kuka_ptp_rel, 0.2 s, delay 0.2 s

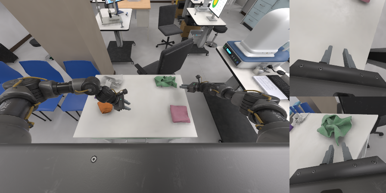R joints 53 42 -89 51 -9 32 73, 661 -336 857, 52 65 -55, 66 -72 -23, 26. L joints 66 40 -95 114 -46 -17 69, 431 115 919, 8 -51 -86, -99 -16 0, 34. Torso joints 861. Base. Camera 120 0 1542, 53 0 -85, 0 -100 0

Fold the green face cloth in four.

R: PTP_REL {A1 0.03, A2 -1.11, A3 -0.48, A4 -1.84, A5 0.20, A6 1.10, A7 -0.87}
R: GRIP(21.3)
L: PTP_REL {A1 -0.01, A2 0.00, A3 0.00, A4 -0.05, A5 0.01, A6 0.04, A7 -0.03}
